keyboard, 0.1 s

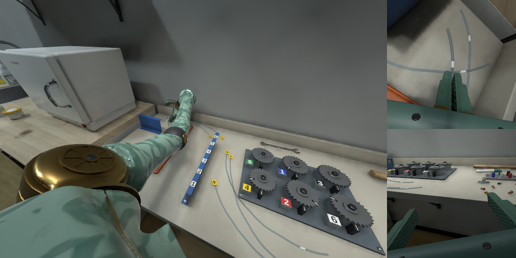R 473 392 -250, 13 7 99, 97 -19 -11, 110. L -145 433 696, -56 80 23, 2 -27 96, 3. Base. Head 52 36. Camera 451, 0 59 81, 100 0 0

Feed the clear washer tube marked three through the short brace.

L> r2 x3
